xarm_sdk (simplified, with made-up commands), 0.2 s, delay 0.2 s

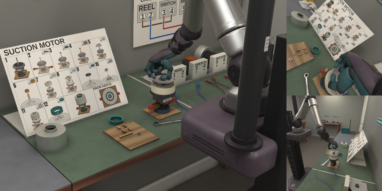R 547 -109 158, -2 0 -100, 88 47 -1, 11, tips 17 27 106, 18 64 107, 6 43 73, -10 40 65, -21 39 59. Base. Camera -594 898 808, 70 -57 -43, -63 -78 2
arm.set_servo_cartesian([546.5, -108.7, 158.0, -179.3, -0.6, 118.2])
arm.set_gripper_position(100)
arm.move_thumb(17.2, 27.3, 105.8)
arm.move_index(17.7, 63.9, 107.2)
arm.move_middle(6.3, 43.3, 73.2)
arm.move_ring(-9.8, 39.9, 65.4)
arm.move_little(-21.3, 39.0, 59.3)
base.move(0.0, 0.0, 0.0)

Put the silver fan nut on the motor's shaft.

arm.set_servo_cartesian([516.9, -46.8, 123.5, -179.7, -0.7, 151.4])
arm.set_gripper_position(88)
arm.move_thumb(17.2, 29.1, 105.7)
arm.move_index(17.8, 65.0, 107.5)
arm.move_middle(6.2, 43.5, 73.7)
arm.move_ring(-9.9, 40.1, 65.4)
arm.move_little(-21.4, 39.1, 60.0)
base.move(0.0, -0.1, 0.0)
